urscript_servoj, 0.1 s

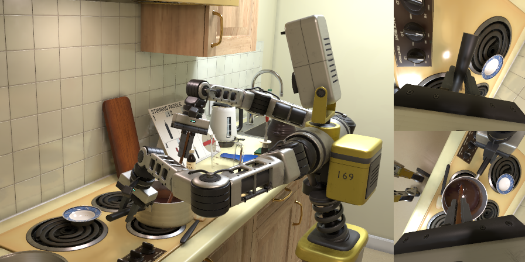R joints 103 -12 -79 64 -80 86 -58, 412 190 239, 3 30 -95, 69 69 24, 9. L joints 67 80 -68 109 -108 71 122, 465 402 93, 41 4 -91, 91 2 41, 23. Torso joints 466. Base. Camera -375 1341 673, 52 -81 -25, -83 -55 4
servoj([1.8010, -0.2097, -1.3721, 1.1112, -1.3966, 1.4994, -1.0142]) # right
rq_move(235) # right
servoj([1.1676, 1.3996, -1.1813, 1.9061, -1.8852, 1.2323, 2.1312]) # left
rq_move(202) # left
set_torso([0.466])
set_base([0.000, 0.000, 0.0000])

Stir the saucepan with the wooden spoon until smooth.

servoj([1.7992, -0.2291, -1.3906, 1.0288, -1.4383, 1.4633, -1.0821]) # right
rq_move(255) # right
servoj([1.1673, 1.3999, -1.1814, 1.9069, -1.8860, 1.2310, 2.1371]) # left
rq_move(215) # left
set_base([0.000, 0.000, -0.0001])
